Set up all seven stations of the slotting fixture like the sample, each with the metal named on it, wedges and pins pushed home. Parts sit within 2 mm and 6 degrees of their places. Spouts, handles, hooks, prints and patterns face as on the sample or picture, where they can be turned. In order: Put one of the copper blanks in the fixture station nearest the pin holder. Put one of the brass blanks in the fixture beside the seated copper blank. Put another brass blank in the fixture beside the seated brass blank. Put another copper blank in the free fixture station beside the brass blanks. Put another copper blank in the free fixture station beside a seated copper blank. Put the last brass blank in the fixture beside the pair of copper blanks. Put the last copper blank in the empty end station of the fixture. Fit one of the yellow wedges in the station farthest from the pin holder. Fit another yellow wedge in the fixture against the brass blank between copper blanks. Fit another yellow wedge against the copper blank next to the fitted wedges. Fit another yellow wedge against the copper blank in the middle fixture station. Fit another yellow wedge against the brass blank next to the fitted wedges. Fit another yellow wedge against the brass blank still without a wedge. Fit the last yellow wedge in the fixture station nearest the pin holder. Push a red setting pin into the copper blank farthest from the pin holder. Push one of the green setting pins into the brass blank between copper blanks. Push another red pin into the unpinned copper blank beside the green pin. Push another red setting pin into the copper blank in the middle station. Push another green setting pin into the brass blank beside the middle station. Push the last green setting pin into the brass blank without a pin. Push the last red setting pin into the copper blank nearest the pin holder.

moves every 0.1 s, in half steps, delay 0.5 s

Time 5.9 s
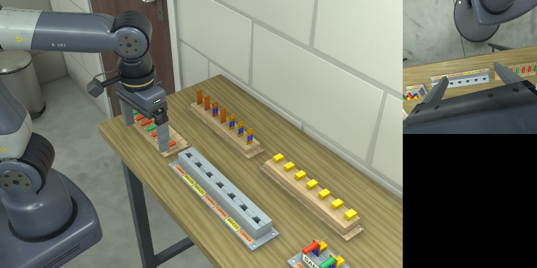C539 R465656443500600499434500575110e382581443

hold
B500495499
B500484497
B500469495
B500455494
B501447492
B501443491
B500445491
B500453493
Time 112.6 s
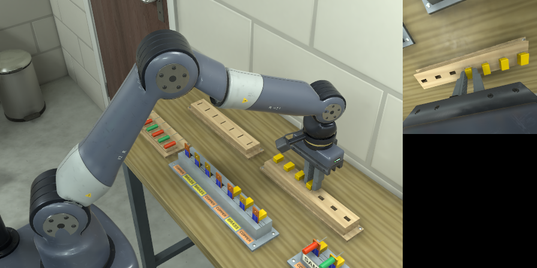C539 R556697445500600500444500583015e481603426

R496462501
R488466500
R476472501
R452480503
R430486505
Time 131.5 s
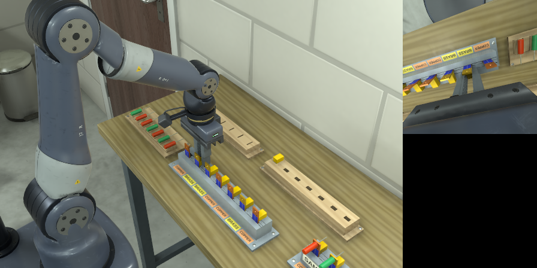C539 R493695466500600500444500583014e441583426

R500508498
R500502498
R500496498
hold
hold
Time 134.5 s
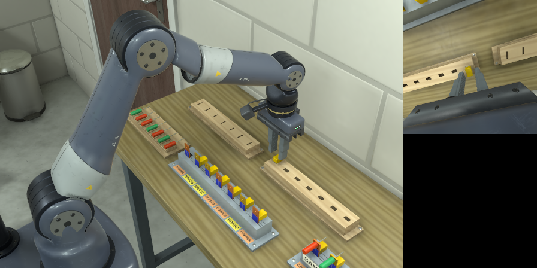C539 R539693468500600500444500583025e471598435

hold
hold
hold
R498498498500498500475
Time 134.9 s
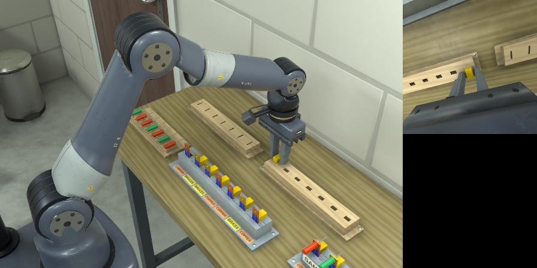C539 R539697468500600500444500583025e473599435

hold
hold
hold
R500498498
R500486498
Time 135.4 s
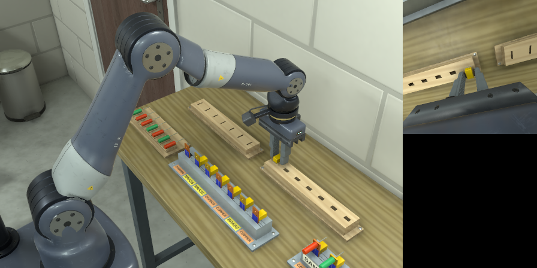C539 R539697468500600500444500583024e473599435

R500472498
R498464498
R496462499
R488464500
R474470503
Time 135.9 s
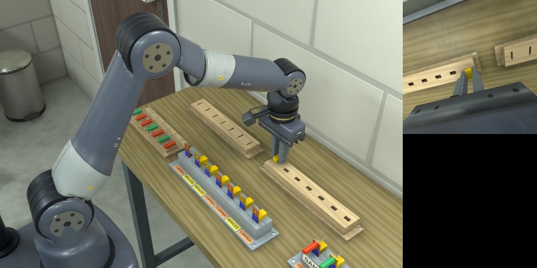C539 R539697468500600499443500582014e473599435

R450476505
R427480510
R412484511
R407488512
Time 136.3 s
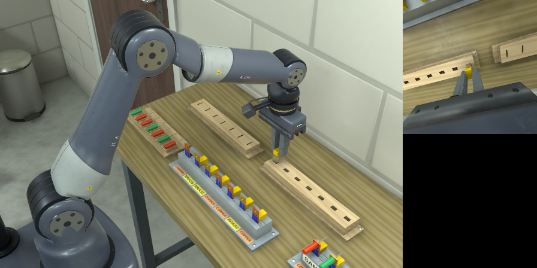C539 R539691468500600500443500582014e470597434

R405492512
R403494512
R405498512
R407502512
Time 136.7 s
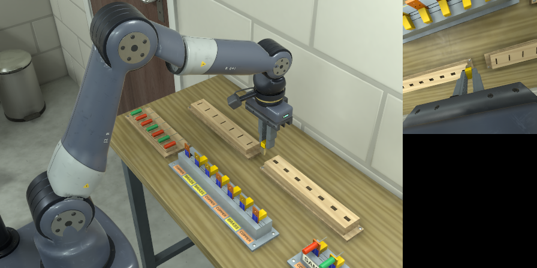C539 R529685469500600499443501582014e462592432

R416506510
R430510509
R452514507
R472514503
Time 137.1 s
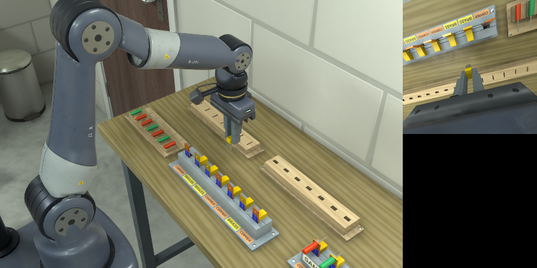C539 R508684472501600499443501582014e448586429

R488512500
R496510499
hold
hold
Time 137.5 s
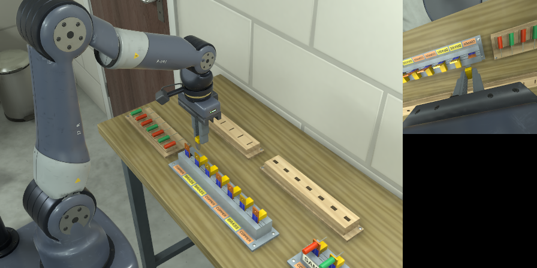C539 R492685474501600499443501582014e438583425

hold
R500502498
R498504498
R498508498
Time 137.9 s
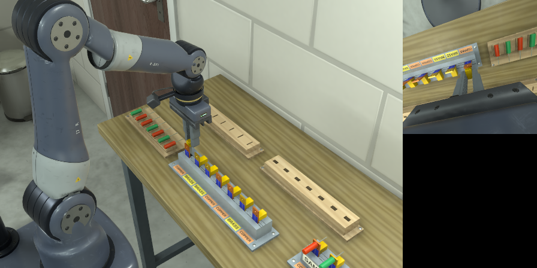C539 R486688475500600499443501582014e437583425

R500512498
R502516500
R502520500
R500522500
R500522498
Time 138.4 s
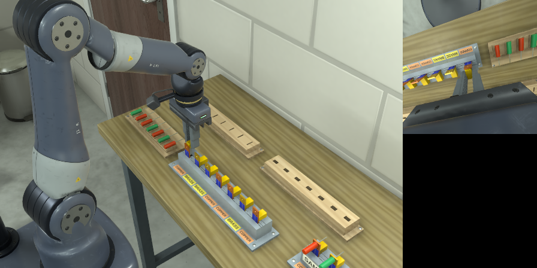C539 R486689474500600500443501582014e437583425

R500522498
R500522498
R500524498
R500528498
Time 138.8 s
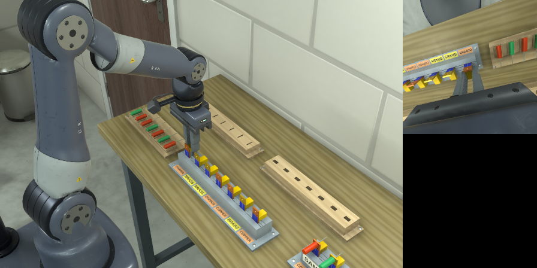C539 R486692475500600499443501582014e439583427

R500530498
hold
hold
R500528498
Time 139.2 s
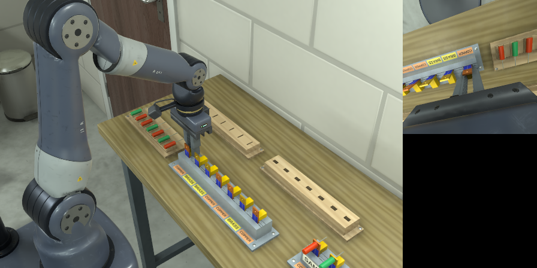C539 R486695475500600500443500582014e440584429

R500518498
R500508498
R500502498
R500496498
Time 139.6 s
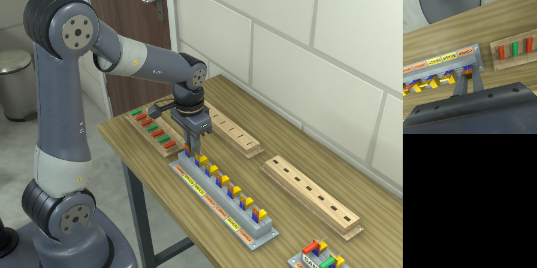C539 R486695475500600500443500582014e440584429

hold
hold
R500496498500500500510
R500496498500500500506
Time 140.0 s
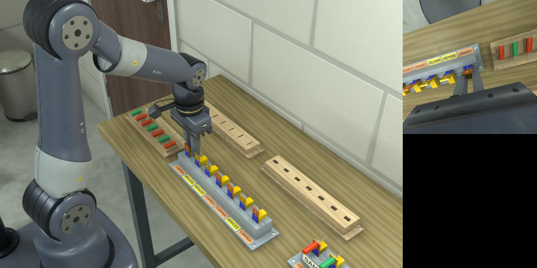C539 R486695475500600500443500582014e440584428

hold
R500498500
R500496500
R500484500
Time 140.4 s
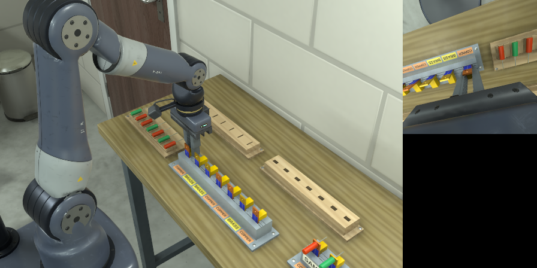C539 R486695475500600500443500582014e440584428

R498468498
R494458501
R491458508
R483466517
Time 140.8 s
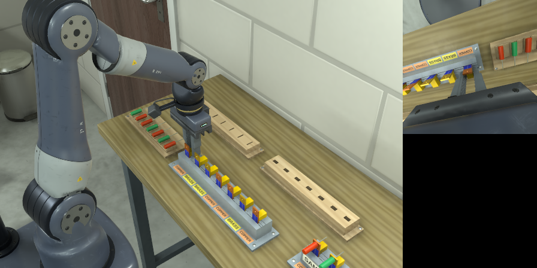C539 R486694475500600500443500582020e440583428

R474476523
R469496528
R468514533
R466530533
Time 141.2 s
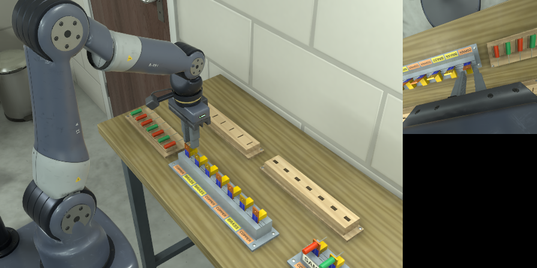C539 R486687475500600500443500582020e437583425

R466540533
R469546528
R476546523502502502500
R483544516
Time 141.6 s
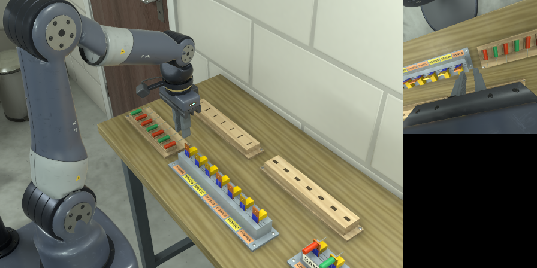C539 R480684481501600499443501582020e434582424

R489540508
R494530503
R500518500
R502508498
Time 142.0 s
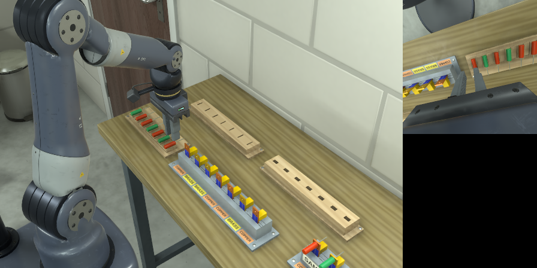C539 R473693487500600499443501582020e436583430

hold
hold
R500500498500500500480
hold
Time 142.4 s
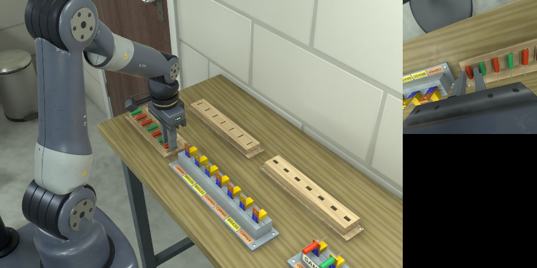C539 R471701489500600500444500583020e438585436

hold
hold
R500496498
R500486498
R501472496
